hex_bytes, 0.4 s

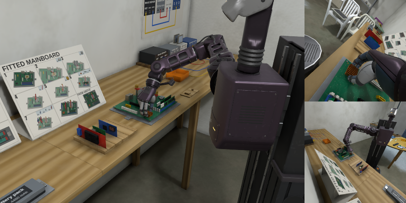R 13 619 1168, 3 100 -3, -56 -1 -83, 25, tips 12 21 104, 20 58 105, 5 58 105, -9 36 47, -18 35 42. Base. Camera 651, 2 43 90, 100 -5 0

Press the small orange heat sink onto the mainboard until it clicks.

8008027FB800800800A2D7E16A68678168D48358068B682F800800800800800800800800800
